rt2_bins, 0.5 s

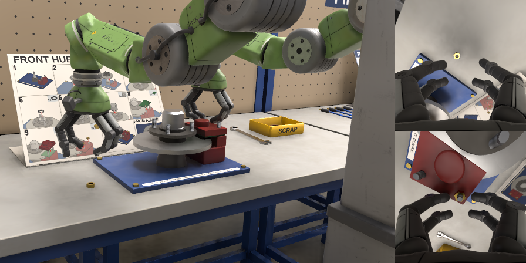R 568 -105 102, 0 0 -100, 85 53 0, 35, tips 18 -25 131, 18 26 130, -18 23 131, -18 -22 130. L 497 259 77, 0 0 -100, 76 66 0, 57, tips 19 43 145, 18 -31 132, -18 -31 132, -18 31 132. Base. Camera -407 579 364, 81 -54 -24, -55 -84 5

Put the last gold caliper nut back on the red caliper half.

0 128 117 158 128 128 136 201 128 131 128 128 126 128 128 128 128 128 130 128 120 117 105 127 128 1 191 128 116 120 128 132 128 128 132 128 128 123 128 128 128 128
